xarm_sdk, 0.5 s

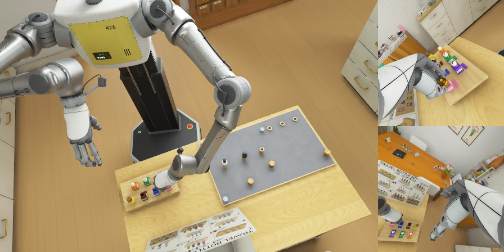R 562 11 548, 0 0 -100, 100 0 0, 104, tips 9 -10 133, 25 112 135, 7 113 135, -11 113 131. L 555 133 86, 1 1 -100, -16 99 1, 16, tips 16 -35 134, 26 -69 135, 6 -64 134, -11 -46 60. Base. Camera 951 366 1253, -51 -9 -86, 5 99 -13
right.set_servo_cartesian([562.0, 11.4, 547.8, -179.9, 0.1, 90.0])
right.set_gripper_position(850)
right.move_thumb(8.8, -10.0, 133.1)
right.move_index(24.9, 112.2, 134.9)
right.move_middle(6.5, 112.7, 135.3)
right.move_ring(-11.4, 113.1, 131.3)
left.set_servo_cartesian([555.1, 132.6, 86.5, 179.5, 0.5, -170.8])
left.set_gripper_position(128)
left.move_thumb(16.0, -34.8, 133.7)
left.move_index(25.7, -68.8, 135.1)
left.move_middle(6.2, -64.5, 134.2)
left.move_ring(-10.8, -46.1, 60.5)
base.move(0.0, 0.0, 0.0)

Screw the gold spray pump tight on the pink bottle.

right.set_servo_cartesian([562.8, 9.6, 547.4, -179.9, 0.1, 90.0])
left.set_servo_cartesian([555.0, 132.4, 84.7, 180.1, -0.2, -200.7])
left.set_gripper_position(148)
left.move_thumb(16.1, -34.1, 133.5)
left.move_index(25.8, -70.1, 135.1)
left.move_middle(6.3, -65.9, 134.1)
left.move_ring(-10.7, -45.4, 61.0)
base.move(0.0, 0.1, 0.0)
